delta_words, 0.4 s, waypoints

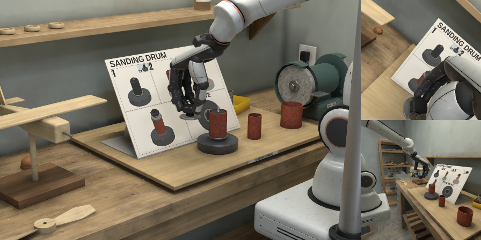R 23 467 1566, 0 100 -1, -70 1 71, 33, tips 22 37 176, 30 91 178, 6 93 179, -18 85 173, -39 88 155. Base. Camera 660, 0 31 95, 100 0 0

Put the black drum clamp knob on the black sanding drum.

R right 13 up 10 away 17 ccw 15 close 15t501522494i498487496m501489496r500500500l500500500
